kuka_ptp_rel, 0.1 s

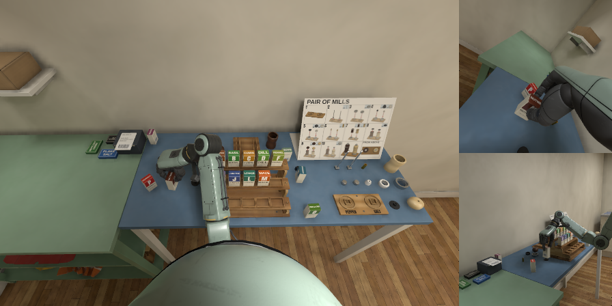R joints -14 17 107 46 -100 -53, 525 274 128, 2 19 -98, 9 98 19, 12, tips 20 33 148, 21 77 150, 8 52 78, -13 50 69. Torso joints 693. Base. Head 5 50. Camera 106 6 808, 64 5 -77, 8 -100 0

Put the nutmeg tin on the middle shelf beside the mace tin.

PTP_REL {A1 0.88, A2 1.05, A3 2.67, A4 1.12, A5 -1.86, A6 3.15}
GRIP(0.0)
SET_middle({middle_x 0.0, middle_y 1.1, middle_z -1.4})
SET_ring({ring_x 0.0, ring_y 0.9, ring_z -0.3})
